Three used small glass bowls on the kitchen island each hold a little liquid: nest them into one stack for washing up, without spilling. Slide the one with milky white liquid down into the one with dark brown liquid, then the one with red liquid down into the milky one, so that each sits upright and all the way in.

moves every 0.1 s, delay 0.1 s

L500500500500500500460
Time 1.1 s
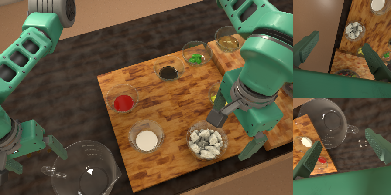C560 R431661296512599493405510471104e432624391 L540634305496600492465506594104e544599400

L497502502500500500460
L493504504499499500460
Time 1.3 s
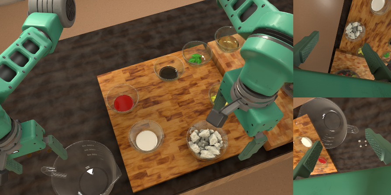C560 R431661296512599493405510471104e432624391 L540634305496600492465506594104e544599400

L486509509498498501500
L479514513497497502460
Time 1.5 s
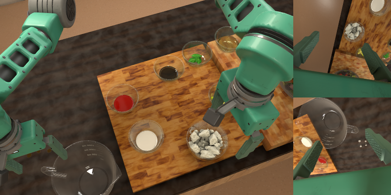C560 R431661296512599493405510471104e432624391 L538635306496600491464507593100e543600401

L472519518495496503460
L465523522494495503460
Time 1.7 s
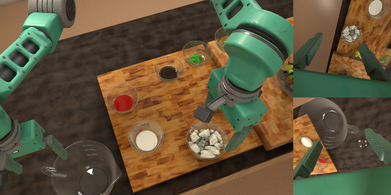C560 R431661296513599493405510471104e432624391 L534638308495599489462509592083e542603404

L462527524494494503460
L460528525494494504460
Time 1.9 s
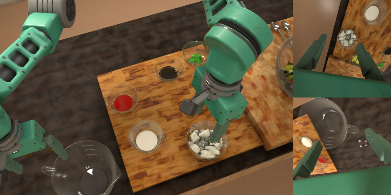C560 R431661296513599493405510471104e432624391 L527643312494599484459512590065e541609410

L460528524493494504460
L460529525493494504500
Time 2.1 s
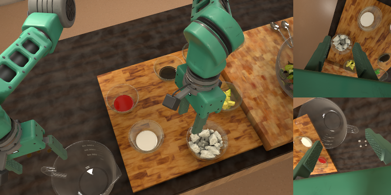C560 R431661296512599493405510471104e432624391 L519648317492598479455515588047e539614417

L460531525493494504500
L462531524493494504500
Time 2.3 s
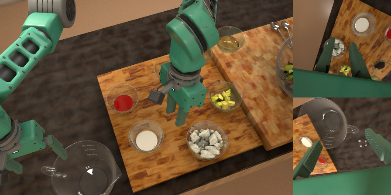C560 R431661296512599493405510471104e432624391 L510654321491596474451518585029e538618424

L463531523493494504500
L463533522493494504500
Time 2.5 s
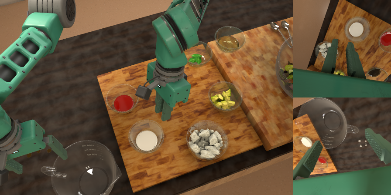C560 R431661296512599493405510471104e432624391 L503660326490595469447521582020e538622431

L463535522493494504500
L465537521493494504500
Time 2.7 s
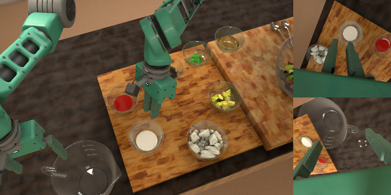C560 R431661296512599493405510471104e432624391 L495667329490593464443524579020e539625436

L468538519493495504500
L471541516493495504500
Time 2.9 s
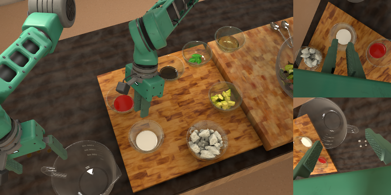C560 R431661296512599493405510471104e432624391 L490672332489591461440526576020e539627441

L477540511494495504500
L485538506494495503500
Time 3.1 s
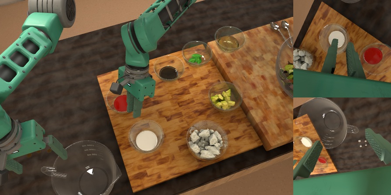C560 R431661296512599493405510471104e432624391 L483682336489589455436528572020e540628444

L493530501496497502500
L499523499497498502500
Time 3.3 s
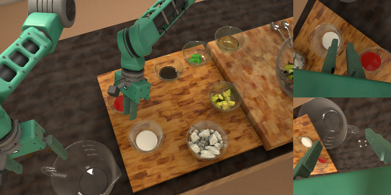C560 R431661296512599493405510471104e432624391 L480689337489587451433530568020e541629445

L500513498
L501506499
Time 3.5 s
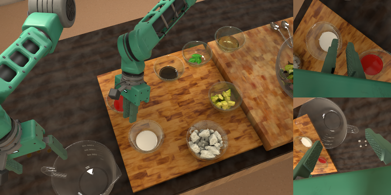C560 R431661296512599493405510471104e432624391 L480693337488586450432530567020e541630446

L500501499500500500500
hold
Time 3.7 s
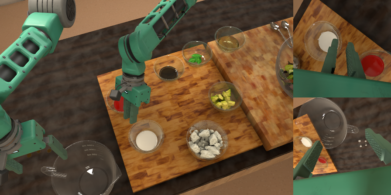C560 R431661296512599493405510471104e432624391 L480694337488586450432530567020e541630446

hold
L502504500
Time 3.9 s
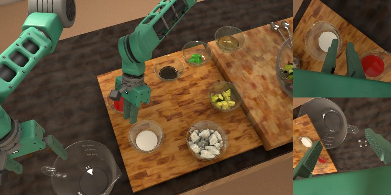C560 R431661296512599493405510471104e432624391 L480694336488586450432530567020e541630446

L504510499
L506517498
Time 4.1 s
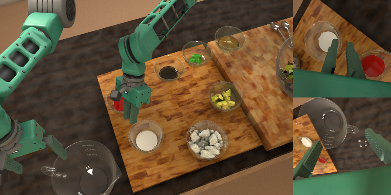C560 R431661296512599493405510471104e432624391 L480695336488586450432530567020e541630446

L506520496
L506519496
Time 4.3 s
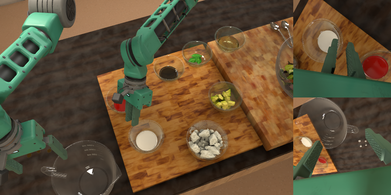C560 R431661296512599493405510471104e432624391 L481698336488586450432530567020e541630446

L504515497
hold
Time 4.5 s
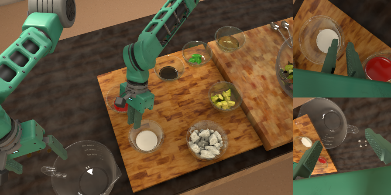C560 R431661296512599493405510471104e432624391 L483702335488586450432530567020e541631445

L500503500
hold
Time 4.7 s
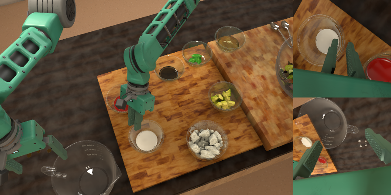C560 R431661296512599493405510471104e432624391 L483703335488586450432530567020e541631445

hold
L500500500500500500480
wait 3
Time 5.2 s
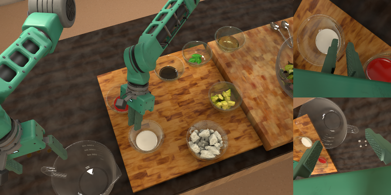C560 R431661296512599493405510471104e432624391 L483703335488586450432530567020e541631445

hold
hold
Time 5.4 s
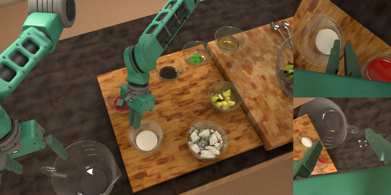C560 R431661296512599493405510471104e432624391 L483703335488586450432530567008e541631445

hold
hold
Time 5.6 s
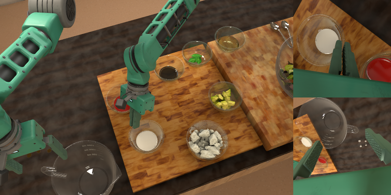C560 R431661296512599493405510471104e432624391 L483703335488586450432530567005e541631445

hold
hold
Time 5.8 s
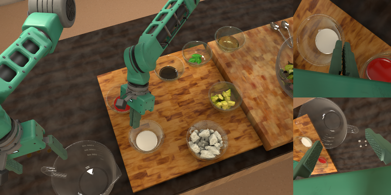C560 R431661296512599493405510471104e432624391 L483703335488586450432530567005e541631445

L500496500
L500490500
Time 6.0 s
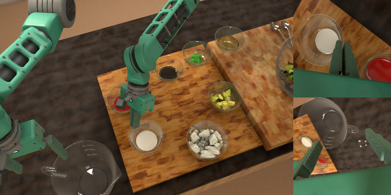C560 R431661296512599493405510471104e432624391 L483703335488586450432530567005e541631445

L501481502500499499500
L502472505500498499500
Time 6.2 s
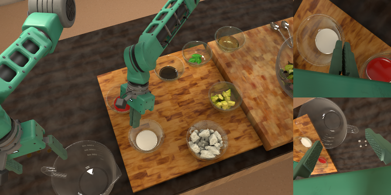C560 R431661296512599493405510471104e432624391 L483702335488586450432530567005e541631445

L505467515500497500500
L511469530500496500500
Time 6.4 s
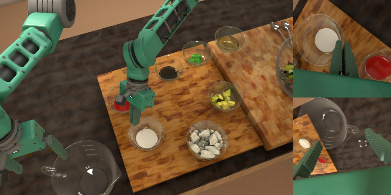C560 R431661296513599493405510471104e432624391 L483697336489586450431530566005e541630446

L515477543500495500500
L518487550500495499500
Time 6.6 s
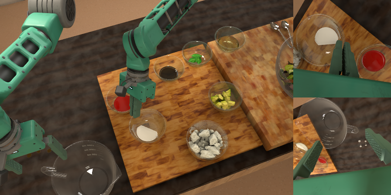C560 R431660296513599493405510471104e432624391 L485690341490586450430530565005e544630451

L518495552500495499500
L518499554500495500500
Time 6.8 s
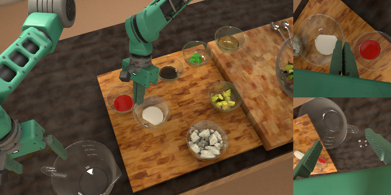C560 R431661296513599493405510471104e432624391 L488687351492586449427530562005e550629458

L518500555500495500500
L519501555500495500500
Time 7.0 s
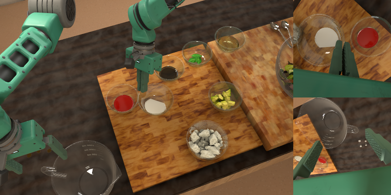C560 R431661296513599493405510471104e432624391 L491687362494586449425530559005e557627465

L519500553500495499500
L519501554500495499500
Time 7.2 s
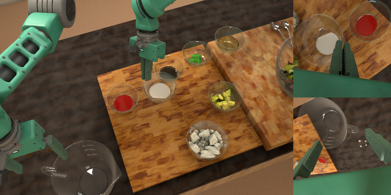C560 R431661296513599493405510471104e432624391 L494687372496586449423530557005e564625470

L517501550500495500500
L515502544500496500500
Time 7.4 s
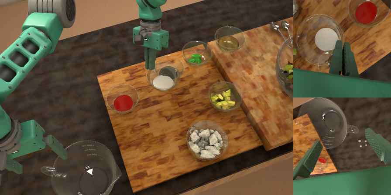C560 R431661296513599493405510471104e432624391 L497687383498586449422530554005e573621473

L512502534500497500500
L509504524501498500500
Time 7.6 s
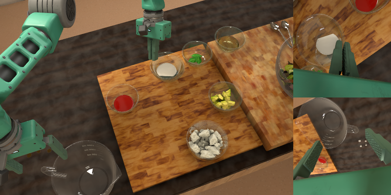C560 R431661296513599493405510471104e432624391 L499687392499586449420530552005e581618472

Re500499500 L505503514e511500494
L502502507
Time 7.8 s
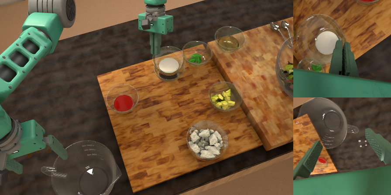C560 R431661296513599493405510471104e432624391 L501687398500586449419530550005e585616471

hold
L500500500
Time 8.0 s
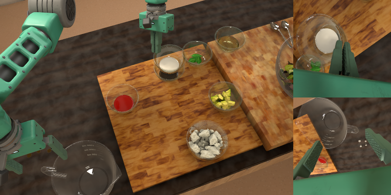C560 R431661296513599493405510472104e432623391 L502688399500586449419529550005e586617470

L500500500499499499500
L500500500
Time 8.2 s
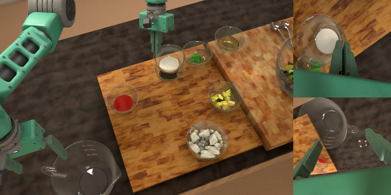C560 R431661296513599493405510471104e432623391 L502688399500586449419529550005e586617470

hold
L500501500
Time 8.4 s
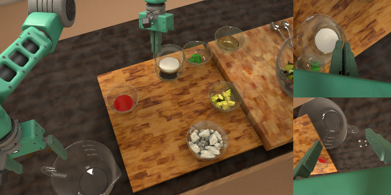C560 R431661296512599493405510471104e432623391 L501688399501586449419530549005e586617470

L500504500
L500509501500501500500
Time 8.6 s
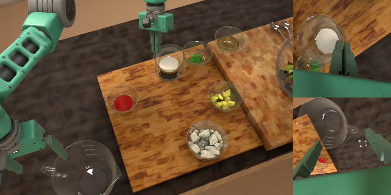C560 R431661296513599493405510471104e432623391 L502688399501586449419530549005e586617470

L501516501
L501521501
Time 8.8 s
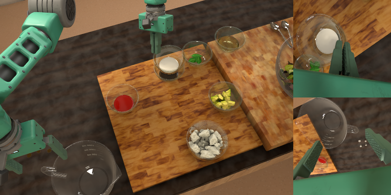C560 R431661296512599493405510471104e432623391 L501690399501586449419530550005e586617470

L500521501
L499517501
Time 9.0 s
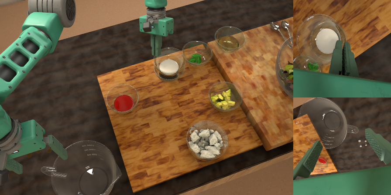C560 R431661296512599493405510471104e432623391 L502692400500586449419530550005e586618469

L500513501
L500509500
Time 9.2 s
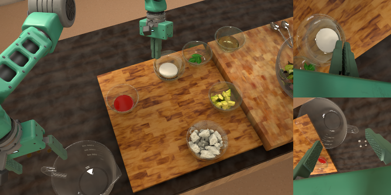C560 R431661296512599493405510471104e432623391 L502697400500586449419530550005e585619469

L500505500
hold
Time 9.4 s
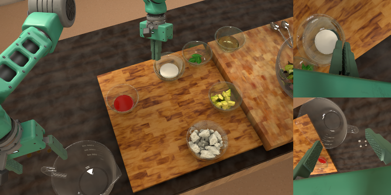C560 R431661296512599493405510471104e432623391 L502699400500586449419530550005e585619469

hold
L500501500500500500510
